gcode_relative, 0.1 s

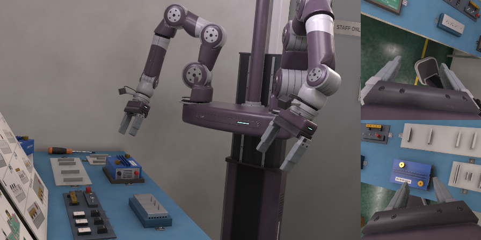R 233 -375 159, 46 -3 -89, -21 -97 -8, 60. L 419 301 216, 21 -38 -90, -47 -85 25, 94. Base. Camera 1383 687 431, -81 -57 -14, -59 81 7

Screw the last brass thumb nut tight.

T1 G91 G1 X-1.5 Y-5.9 Z8.4 A-1.5 B-3.4 C4.8 S59.9
T2 G91 G1 X0.2 Y-0.4 Z0.0
